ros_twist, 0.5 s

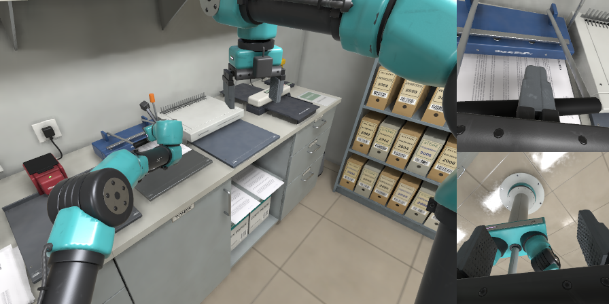R 523 -231 432, 0 0 -100, 0 -100 0, 94. L 952 -2 163, 88 29 -38, 35 -94 8, 0. Camera 53 -27 639, 79 -25 -57, -30 -95 0

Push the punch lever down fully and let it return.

right_twist: {linear: {x: 0.000, y: 0.000, z: 0.000}, angular: {x: 0.00, y: 0.00, z: 0.00}}
right_gripper: {position: 0.094}
left_twist: {linear: {x: 0.000, y: 0.000, z: -0.022}, angular: {x: 0.00, y: 0.03, z: 0.00}}
left_gripper: {position: 0.000}
